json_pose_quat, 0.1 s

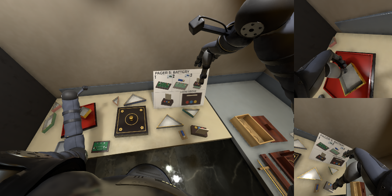R 492 -127 447, 0 0 -100, 100 0 0, 96, tips 15 -12 123, 21 106 124, 4 106 125, -13 107 122, -28 104 102. L 419 575 78, -4 -6 -100, -24 -97 7, 0, tips 15 -41 125, 23 -54 125, 7 -53 126, -10 -42 56, -22 -42 51. Base. Camera 126 15 679, 63 12 -76, 19 -98 0
{"right": {"position": [0.492, -0.127, 0.447], "rotation": [0.000, -0.707, -0.707, 0.000], "gripper": 0.096, "thumb": [0.015, -0.012, 0.123], "index": [0.021, 0.106, 0.124], "middle": [0.004, 0.106, 0.125], "ring": [-0.013, 0.107, 0.122], "little": [-0.028, 0.104, 0.102]}, "left": {"position": [0.419, 0.575, 0.078], "rotation": [0.031, 0.992, -0.122, -0.016], "gripper": 0.000, "thumb": [0.015, -0.041, 0.125], "index": [0.023, -0.054, 0.125], "middle": [0.007, -0.053, 0.126], "ring": [-0.010, -0.042, 0.056], "little": [-0.022, -0.042, 0.051]}, "base": [0.000, 0.000, 0.000]}

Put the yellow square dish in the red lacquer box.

{"left": {"position": [0.418, 0.576, 0.076], "rotation": [0.036, 0.989, -0.144, -0.026], "thumb": [0.017, -0.062, 0.116], "index": [0.022, -0.045, 0.121], "middle": [0.005, -0.041, 0.120], "ring": [-0.011, -0.042, 0.056], "little": [-0.021, -0.042, 0.051]}}
